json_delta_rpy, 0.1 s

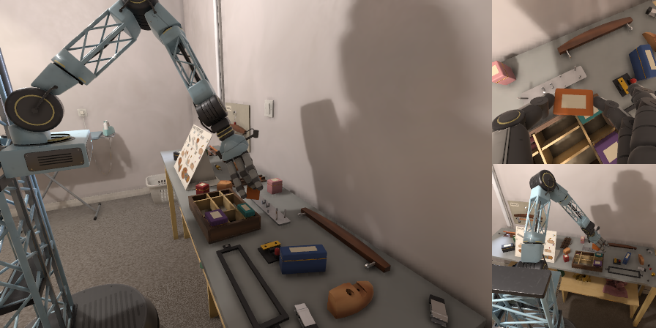R 669 -343 160, 40 -30 -87, -59 -81 0, 68, tips 0 -47 176, 30 102 172, 0 44 178, -30 102 172. Camera 251 -1014 463, 48 83 -30, 86 -51 -2

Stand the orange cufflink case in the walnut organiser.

{"arm": {"position": {"x": -16.1, "y": -3.4, "z": -0.2}, "rotation": {"roll": 0.2, "pitch": 0.3, "yaw": 5.2}, "grip": 0.35, "index": {"index_x": 0.0, "index_y": 0.9, "index_z": -0.4}}}
